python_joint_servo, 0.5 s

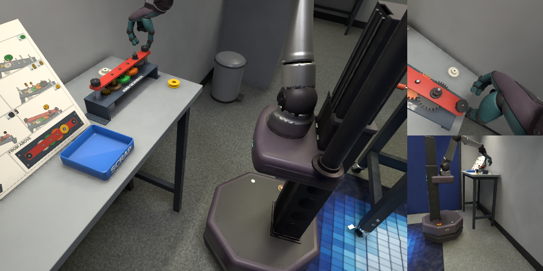R joints 62 34 76 90 -52 48 33, 617 -79 941, 0 0 -100, 99 -14 0, 34, tips 15 22 124, 24 71 125, 7 71 125, -10 40 66, -22 39 59. Torso joints 492. Base. Camera 229 742 1357, 11 -72 -68, -96 -25 10
arm.servo_j([1.088, 0.590, 1.326, 1.566, -0.912, 0.845, 0.568])
arm.gripper.move(0.034)
arm.move_thumb(0.015, 0.022, 0.124)
arm.move_index(0.024, 0.071, 0.125)
arm.move_middle(0.007, 0.071, 0.125)
arm.move_ring(-0.010, 0.040, 0.066)
arm.move_little(-0.022, 0.039, 0.059)
torso.move(0.492)
base.move(0.000, 0.000, 0.000)

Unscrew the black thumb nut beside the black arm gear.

arm.servo_j([1.033, 0.554, 1.327, 1.597, -0.932, 0.852, 0.660])
arm.gripper.move(0.033)
arm.move_thumb(0.016, 0.022, 0.124)
